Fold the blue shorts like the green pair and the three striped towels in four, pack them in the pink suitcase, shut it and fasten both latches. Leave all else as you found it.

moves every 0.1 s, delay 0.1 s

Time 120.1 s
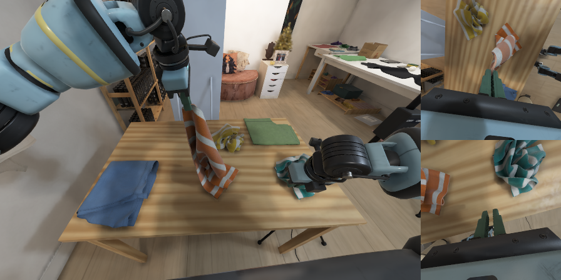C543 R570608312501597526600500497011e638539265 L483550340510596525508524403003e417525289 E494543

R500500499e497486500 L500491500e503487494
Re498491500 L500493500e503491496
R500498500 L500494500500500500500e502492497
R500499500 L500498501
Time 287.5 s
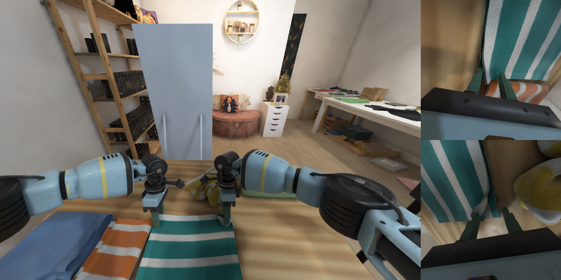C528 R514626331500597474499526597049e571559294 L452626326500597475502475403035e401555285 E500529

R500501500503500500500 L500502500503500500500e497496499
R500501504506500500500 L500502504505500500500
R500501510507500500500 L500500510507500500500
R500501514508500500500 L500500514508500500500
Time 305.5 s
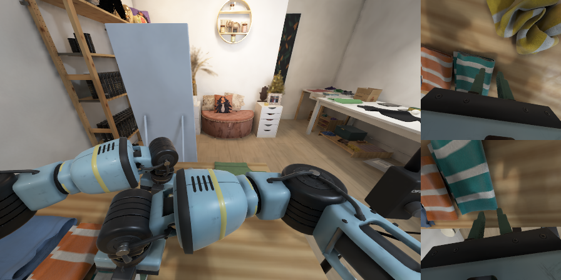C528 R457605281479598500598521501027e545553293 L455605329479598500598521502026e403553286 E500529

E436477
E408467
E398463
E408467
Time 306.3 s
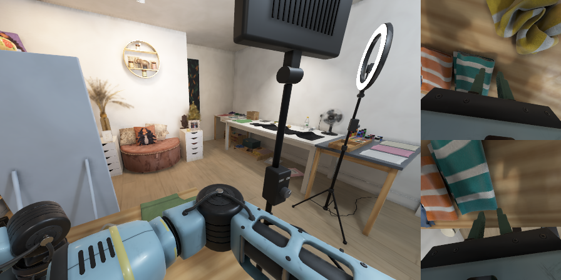C517 R435610250482598489584521551027e505558305 L409610290482598490583521551026e386558227 E469518

hold
hold
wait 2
B499503497
B498508490
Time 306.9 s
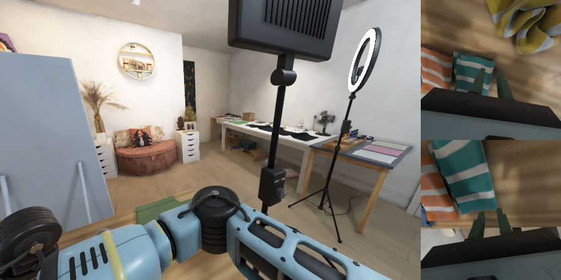C517 R434610249482598489583521552027e503558305 L408610288482598489583521552026e386558225 E469517

B498515481
B497522473
B496527466
B495531461
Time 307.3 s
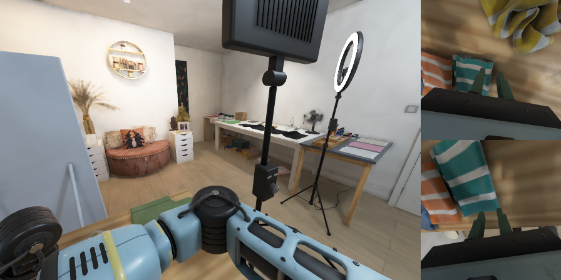C517 R434610249482598489583521552027e503558305 L408611288482598489583521552026e386558225 E469517

B494533458
B494535456
B495535456
B495533459
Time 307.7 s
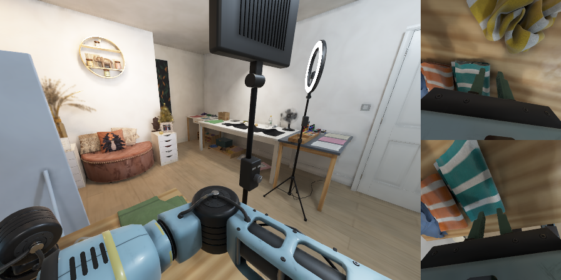C517 R434610249482598489583521552027e503558306 L408610288482598489583521552026e386558224 E469517

B496529463
B496525469
B497519476
B498513483
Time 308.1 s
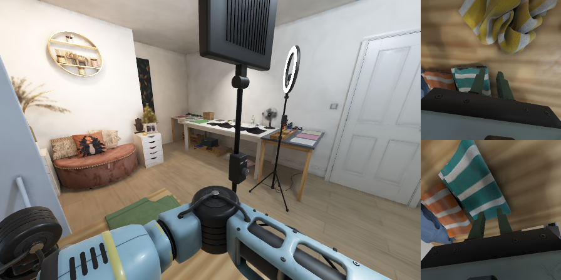C517 R434610249482598489583521552027e503558306 L408611288482598489583521552026e386558225 E469517

B499506491
hold
hold
hold
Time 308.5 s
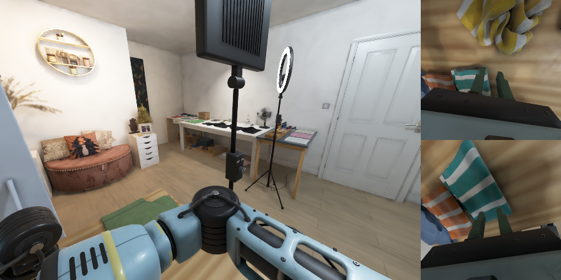C517 R434610249482598489583521552027e503558305 L408610288482598489583521552026e385558225 E469517

hold
hold
R500496500e500499499 L500495500e501500500
R500487501e501494498 L500486501e502496499
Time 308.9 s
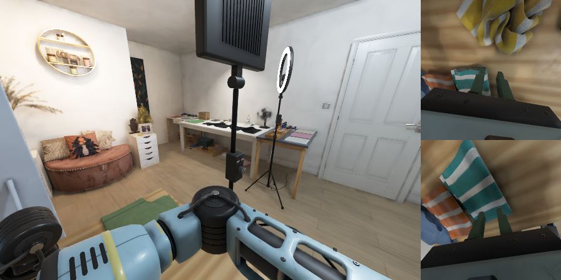C517 R434610249482598489583521552027e503558305 L408610288482598489583521552026e386558225 E469517

R499478501501500501500e502488497 L500477501501500501500e504491498
R500475500e503484496 L500474500e505487498
R500477499e503483495 L501477500e506486498
R500484500e504486494 L501485500e507487498
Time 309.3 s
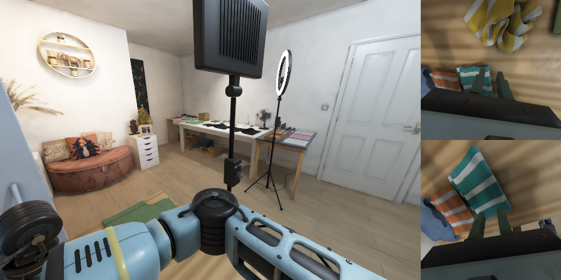C517 R432609251481598490583521552027e503561307 L406608291482598490583521552026e385562227 E469517

R501494500499500499500e504495495 L500496499499500499500e506495498
R501501500 L500502499
L500505499
hold
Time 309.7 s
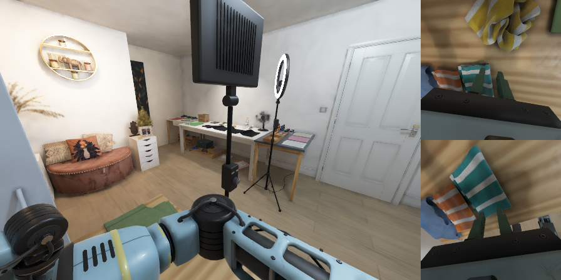C517 R431613254483598489583521552027e503565307 L405613293483598489583520552026e386566229 E469517

hold
hold
E511503
E536508
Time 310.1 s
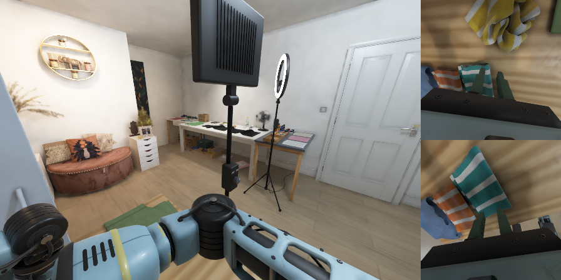C517 R431613254482598489583521551027e503564307 L405613294482598490583520552026e386566229 E469517

E570516
E602524
E624529
E629530
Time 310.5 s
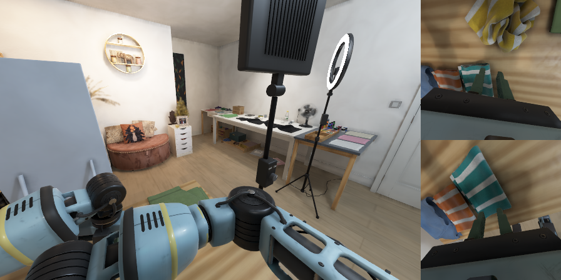C521 R443611274480598495595521525027e527562303 L430611319480598495595520525026e393564263 E486521

E619528
E593522
E558514
hold
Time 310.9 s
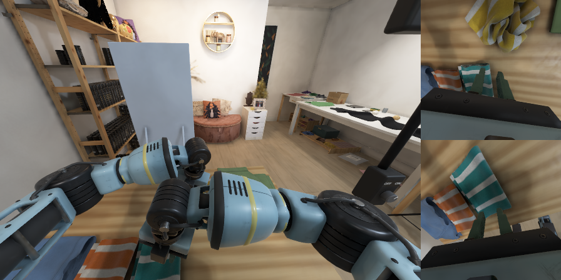C527 R473608296480598505595521478027e561559283 L482608342480598505595520478026e423561310 E514528

hold
hold
hold
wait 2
R517499499504495500534 L494503507500504498518e491496500
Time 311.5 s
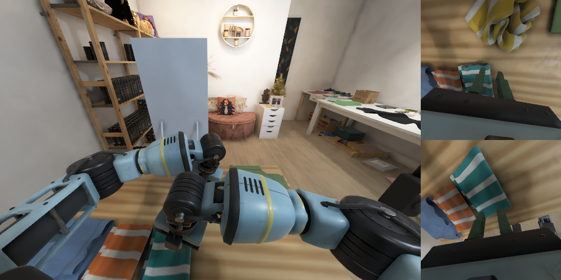C528 R477607297480598506594521472027e565559279 L490608343481598506594520472026e429561315 E517529

R534498498509489499500 L487506513501508496500e482492499
R542497498511487499500 L484506516501510496500e478494498
R541496497511487499500 L485506516501510495500
R541497497511487499500 L485508516501510495500
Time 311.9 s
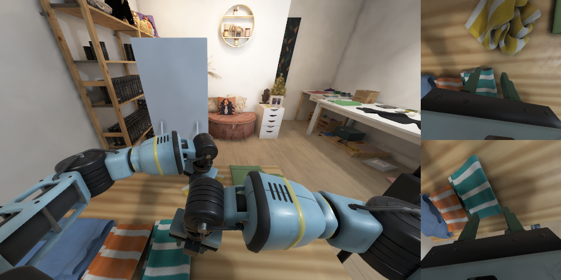C528 R491606297479597515597523489061e582557276 L484609348486599509591516462044e420559314 E517529

R541496498511487499500 L485506517502510495500
R541497497511487499500 L485507516502510495500
R541497497511487499500 L485507516501510495500
R540497498511487499500e544494473 L485506516501509495500
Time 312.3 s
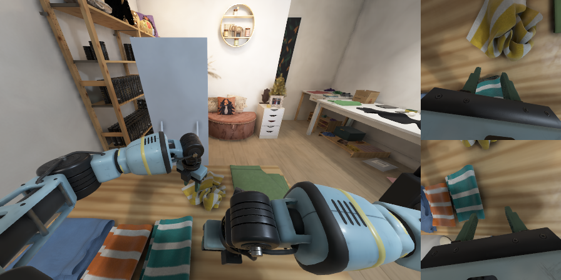C528 R507605296477594526597522509061e596556270 L479612354494599513586511451044e414560312 E517529

R541497498511487499500 L485507516501509495500e484507493
R540496497511487499500 L485507515502510495500
R540496497511487499500 L484507515502510496500
R540497497511487499500 L484506515501510496500
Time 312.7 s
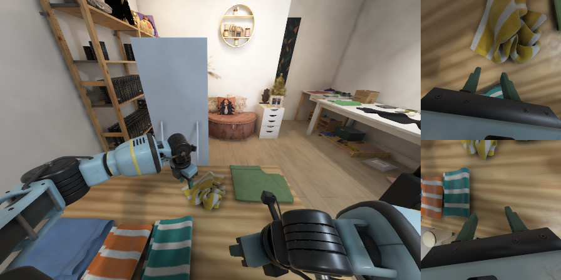C528 R526603295471588538593516534061e620555253 L471615362505599515578506438044e406562308 E517529

R540497498510487498500 L485507515501510495500
R539497497510487498500 L485507516501509495500
R539496497511487499500e527496448 L485507516501509495500
R539496497511488499500e525494446 L485506515502510495500
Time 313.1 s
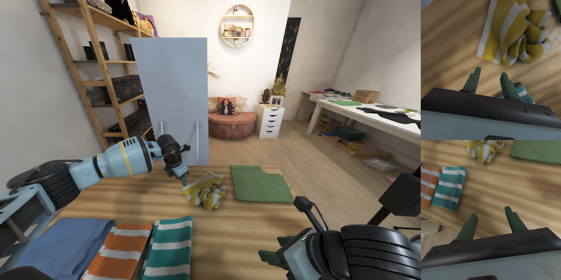C528 R544602294464582545584508553061e634554232 L464618369514598516569502427044e402564306 E517529

R537496498511488499500e519495449 L486506514502509495500
R523498498507492500500 L491504508501505497500
hold
L500501501
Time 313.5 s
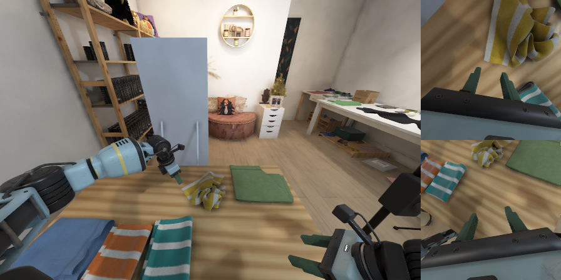C528 R556600294458576550576500565061e639553218 L459620373521597516561500421044e400565305 E517529

hold
hold
hold
hold
hold
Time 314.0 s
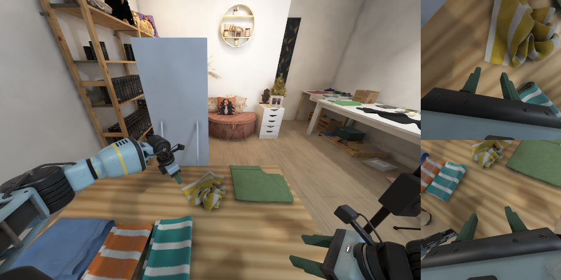C528 R556600294458576549576500565061e639553217 L460620373521597516561500421044e400565305 E517529

L501500499
hold
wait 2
L502513506498500501500
L505526511496500501500
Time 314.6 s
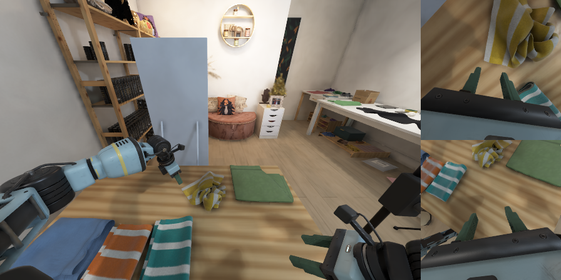C528 R556600294458576549576500565061e639553218 L460620373521597516561500421044e400565305 E517529

L508533512495499501500
L507532513495499502500
L507532512495499502500
L506530511496499501500
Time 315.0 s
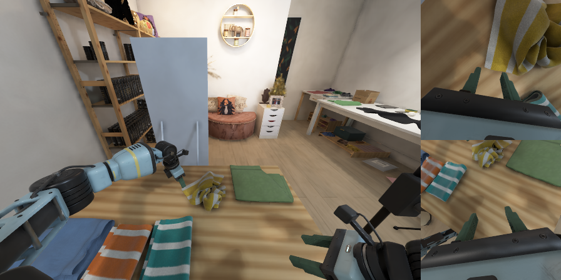C528 R556600294458576549576500565061e639553217 L462634379518598509562495421044e415571310 E517529

L504526507498499501500
L501518503
L500509501
L500503500500500500500
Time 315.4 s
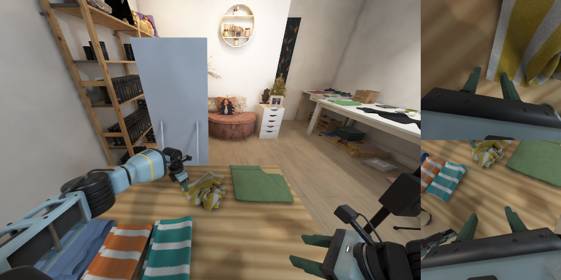C528 R556600294458576549576500565061e639553217 L464644381517598506563493422044e422574310 E517529

hold
hold
L502501498499500499486
L503501495498500498500
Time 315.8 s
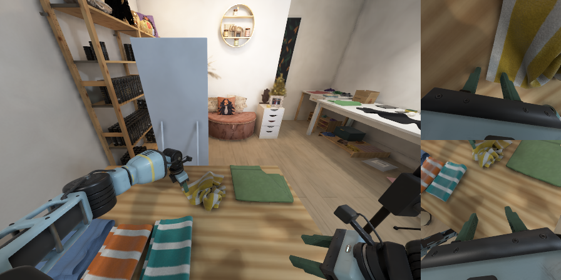C528 R556600294458576549576500565061e639553218 L464644381517598506563493422044e422574311 E517529

L503501496498500498500
L501501498
hold
hold
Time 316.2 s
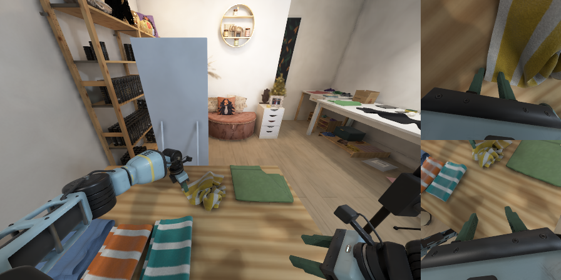C528 R556600294458576549576500565061e639553218 L465644380519598504562491422030e422574310 E517529

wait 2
L502501497496500498490
L504501495494500496490
L504501496496500496490
L503502497498500498496
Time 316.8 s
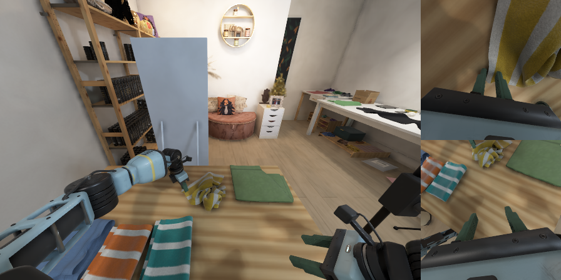C528 R556600294458576549576500565061e639553218 L465644379523597499562485423016e424575311 E517529

L501502499499500500503
hold
hold
hold
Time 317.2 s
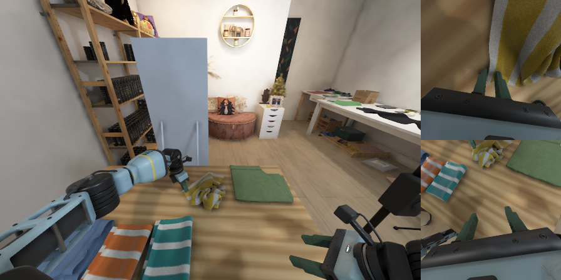C528 R556600294458576549576500565061e639553218 L466644379523597498562484423018e424575311 E517529

L502502498503500502491
L503502496505500503491
L503502496504500502491
hold
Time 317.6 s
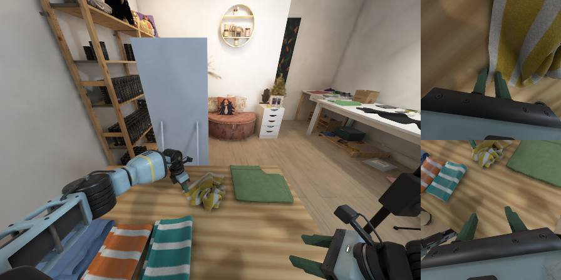C528 R556600294458576549576500565061e639553218 L467644378520598503563489423018e421575310 E517529

hold
hold
L499501501500500500495
L499501501500500500495
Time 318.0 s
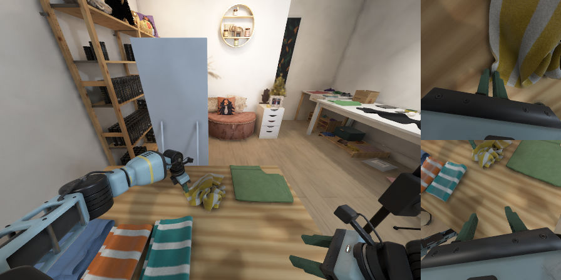C528 R556600294458576549576500565061e639553218 L467644378520598503563489423009e420575310 E517529

hold
hold
L501490502503502502500
L502479503507504504500
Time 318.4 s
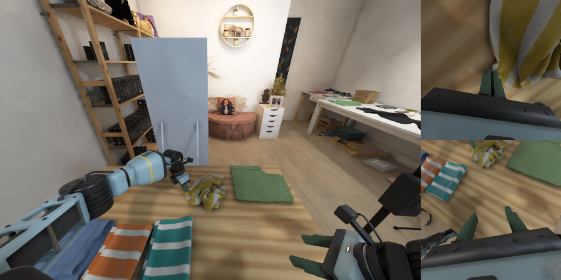C528 R556600294458576549576500565061e639553218 L467644378521598503563489423004e420575310 E517529

L503472504509504504500
L502472503508504504500
L503471503508505504500
L504471503508505503500
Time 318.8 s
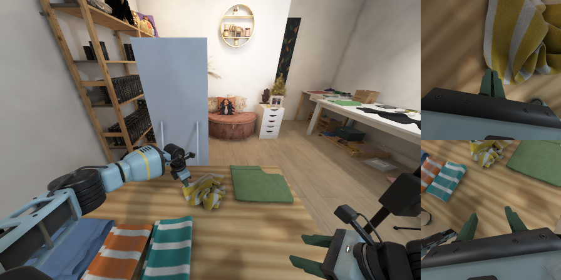C528 R556600294458576549576500565061e639553218 L468634379515598512558501419003e416570310 E517529

L503471503508505503500
L503471503507505504500
L506469501506505505500
L509464499506506505500
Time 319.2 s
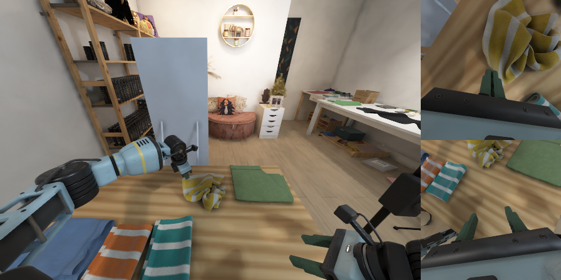C528 R556600294458576549576500565061e639553218 L470620380510597523551515415003e413563311 E517529

L510461497506507505500
L509461497506507505500
L509462497506507505500
L510462497506507506500
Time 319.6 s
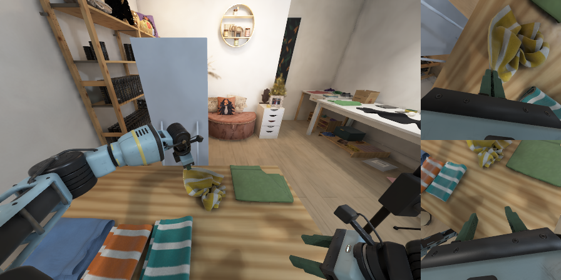C528 R556600294458576549576500565061e639553218 L473605379506595530542525413003e413557312 E517529

L510461498506506506500
L510461497506506505500
L510461497506507505500
L510461497506507506500e507478501
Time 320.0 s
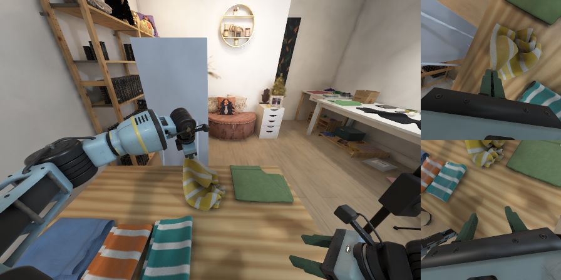C528 R556600294458576549576500565061e639553217 L477589378502592538531536412003e415550313 E517529

L510461498506507506500e509476501
L511461497506506505500
L512464494505505504500
L513465491504504503500
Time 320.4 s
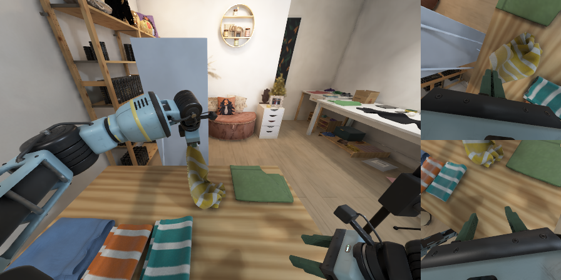C528 R556601294458576549576500565061e639553218 L483570376499588547518547413003e420539313 E517529

L514465489503504502500
L514465488503504502500
L514465488503503502500
L514465488503503502500
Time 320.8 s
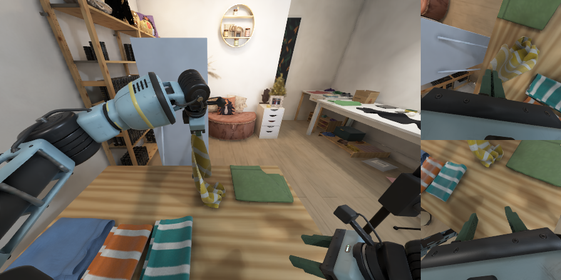C528 R556601294458576549576500565061e639553218 L489555372499586551511551415003e424531313 E517529

L514465489503504503500
L514466489504504503500
L515466489504503502500
L514466488503503502500
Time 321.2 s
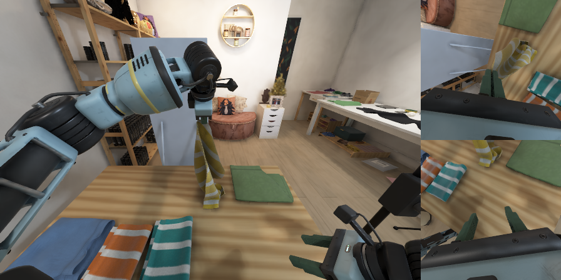C528 R556601294458576549576500565061e639553218 L495540367498583556505556417003e430523312 E517529

L513472483e511479493
L512480479e506477491
L511484478e505474489
L512484477e505477489
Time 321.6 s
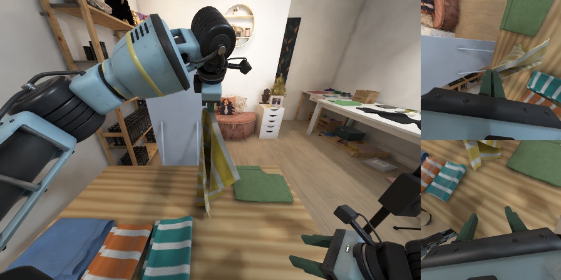C528 R556601294458576549576500565061e639553218 L500529359498582557502557418003e434513308 E517529

L512485477e507481490
L512484477e507479488
L512484477e508481489
L511483476e510485491
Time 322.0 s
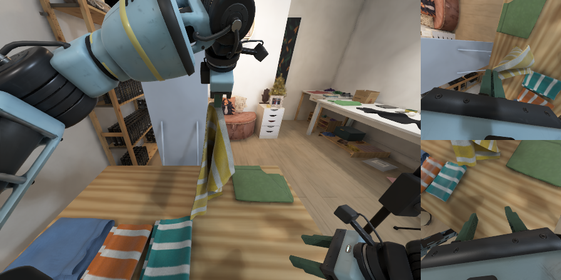C528 R556600294458576549576500565061e639553217 L506522349498582557502557418003e437504303 E517529

L512484477e511488492
L511486479
L507490486
hold
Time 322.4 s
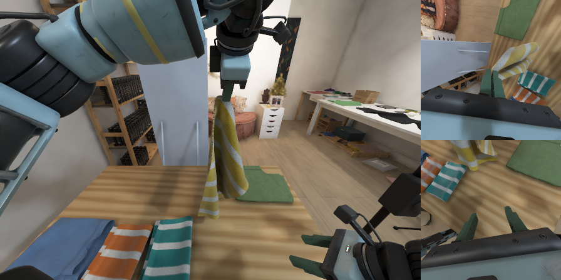C528 R556601294458576549576500565061e639553218 L511516340499582557502557418003e441500301 E517529

hold
L500500501
hold
E498499
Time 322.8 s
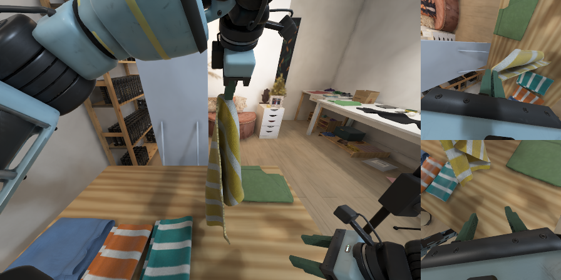C528 R556601294458576549576500565061e639553218 L511516340499582557502557418003e442500300 E517529

E484496
E464491
E451488
E458490
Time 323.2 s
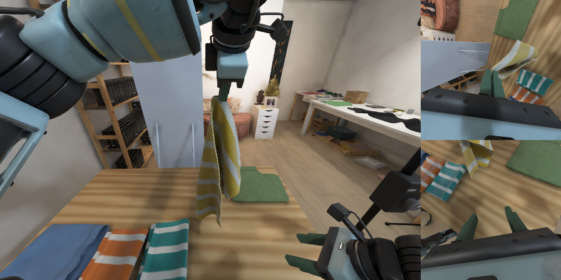C527 R550601298454576546571500571061e640553229 L501516340494582557509557418003e436501295 E512527

hold
hold
hold
hold
